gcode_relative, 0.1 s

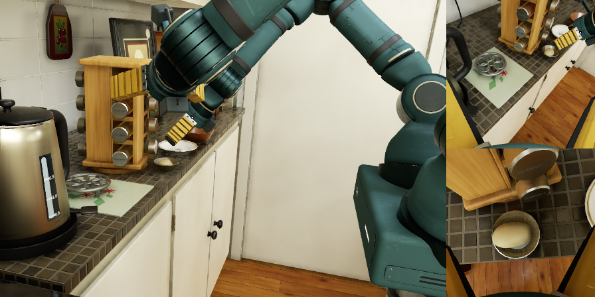R 649 -164 91, 61 4 -79, 5 -100 -2, 87. L 557 207 267, 55 -72 -42, -80 -59 -3, 87. Camera 314 805 372, 20 -94 -29, -97 -23 7

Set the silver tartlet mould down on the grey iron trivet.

T1 G91 G1 X0.6 Y2.9 Z-0.3 A-0.3 B-0.2 C-0.3 S87.1
T2 G91 G1 X0.0 Y0.0 Z0.0 A0.0 B0.0 C0.0 S87.1
